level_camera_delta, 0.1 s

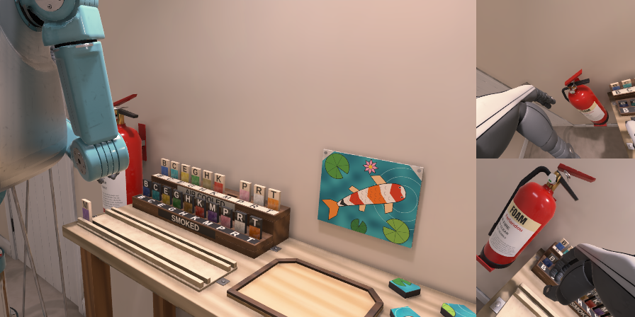R -384 361 1115, 13 98 16, 61 -21 77, 19, tips 15 30 124, 21 64 125, 5 64 126. L -501 47 1156, 0 100 0, -9 0 -100, 96, tips 15 12 123, 21 -106 124, 4 -106 125. Base. Camera 489, 1 26 97, 100 -3 0

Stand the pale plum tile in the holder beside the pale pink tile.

R469523464500502501500t500500500i500499500m500500500 L500500500 B500500500
